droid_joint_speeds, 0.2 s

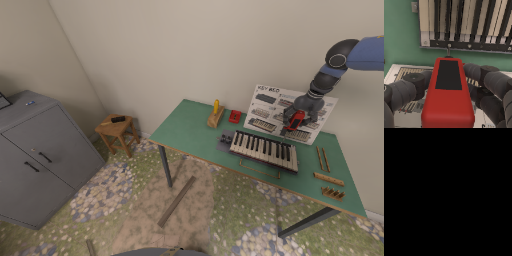R joints 121 50 -128 103 -69 7 63, 796 -419 200, 16 -5 -99, 23 97 -2, 36, tips 0 -29 176, 15 29 178, -15 29 178. Torso joints 687. Base. Camera 131 2 704, 71 14 -69, 19 -98 -1

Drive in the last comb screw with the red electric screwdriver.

[-0.05, 0.04, 0.01, 0.01, 0.07, -0.05, 0.00, 0.86, 0.000, 0.000, 0.000, 0.000, 0.000, 0.000, 0.000, 0.000, 0.000, 0.000, 0.000, 0.000, 0.00]
